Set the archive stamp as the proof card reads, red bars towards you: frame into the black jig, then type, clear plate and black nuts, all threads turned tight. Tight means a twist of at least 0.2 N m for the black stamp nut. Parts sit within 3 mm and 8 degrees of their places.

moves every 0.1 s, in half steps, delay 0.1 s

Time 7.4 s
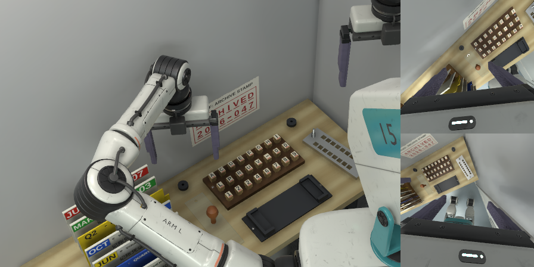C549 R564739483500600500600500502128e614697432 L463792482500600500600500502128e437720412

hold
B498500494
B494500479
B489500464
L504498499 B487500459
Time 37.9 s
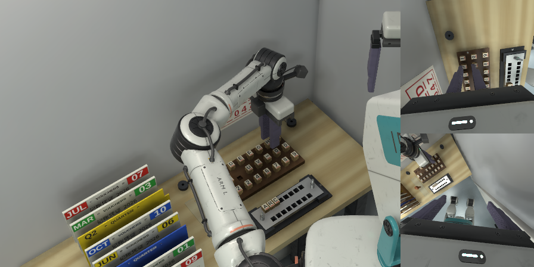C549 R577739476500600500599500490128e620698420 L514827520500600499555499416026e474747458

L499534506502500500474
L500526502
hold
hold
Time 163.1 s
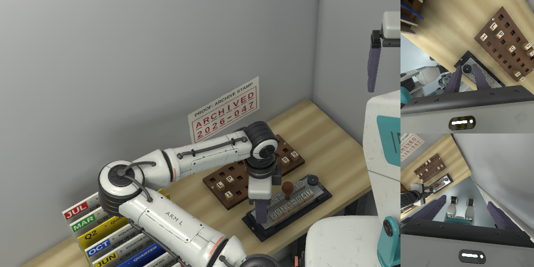C549 R577739476500600500599500490128e620698420 L505826465500600500509500600026e438748432

hold
hold
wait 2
L500500500500548500500
L500500500500596500500
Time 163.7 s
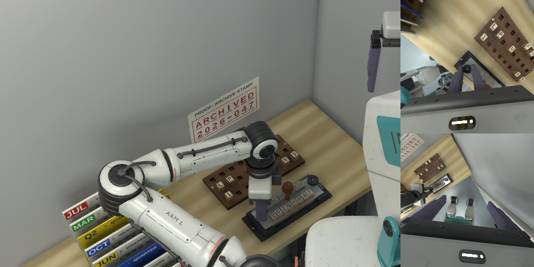C549 R577739476500600500599500490128e620698420 L505826465500600500509500600024e438748432

L502500500500612500500e498502500
L502500500500612500500
L500500500500612500500
L500500500500612500500e498502498
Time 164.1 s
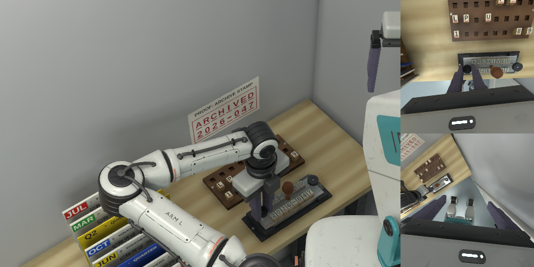C549 R577739476500600500599500490128e620697420 L505826465500600500584500555024e438749432

L500500500500612500500
L500500500500612500500e500498500
L500500500500612500500
L500500500500614500500
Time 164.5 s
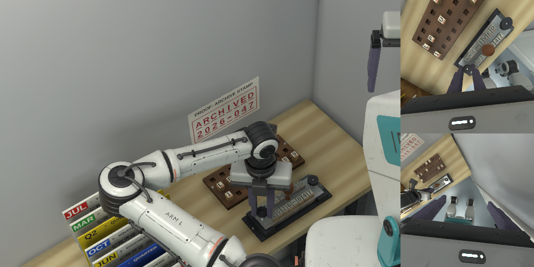C549 R577739476500600500599500490128e620698420 L505827465500600500596500473024e438749432

L500500500500614500500e498500498
L500500500500612500500
L500500500500612500500
L500500500500612500500e500500500
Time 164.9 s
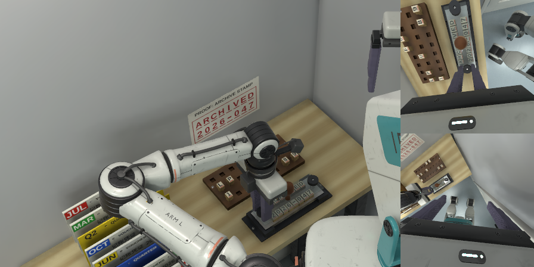C549 R577739476500600500599500490128e620698420 L505827465500600500542500409024e438750432

L500500500500612500500
L500500500500614500500
L500500500500614500500e500500500
L500500500500612500500
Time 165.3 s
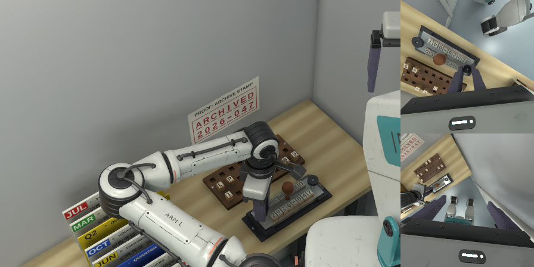C549 R577739476500600500599500490128e620698420 L505827465500600500458500409024e438750432

L500500500500612500500
L500500500500612500500
L500500500500612500500e498498498
L500500500500612500500
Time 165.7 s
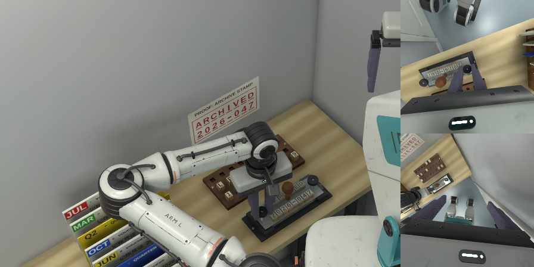C549 R577739476500600500599500490128e620698420 L505827465500600500404500472024e438751432

L500500500500612500500
L500500500500610500500e500502500
L500500500500594500500
L500500500500570500510
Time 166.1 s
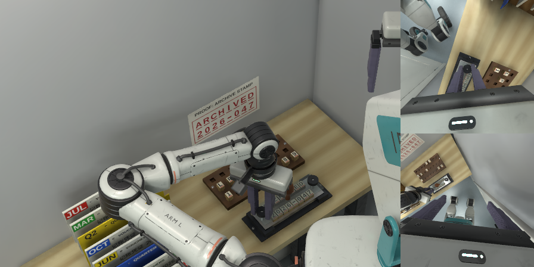C549 R577739476500600500599500490128e620698420 L505827465500600500415500552024e438751432

L500500500500538500500
L500500500500512500500
L500500500500502500500
hold
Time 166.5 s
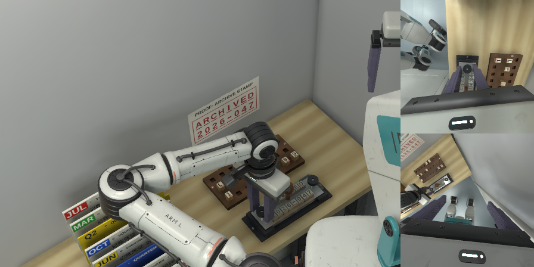C549 R577739476500600500599500490128e620698420 L505827465500600500430500572034e438752432

hold
L500500500500452500500e500496500
L500500500500404500500
L500500502500386500500e500496500
L500500500500386500500
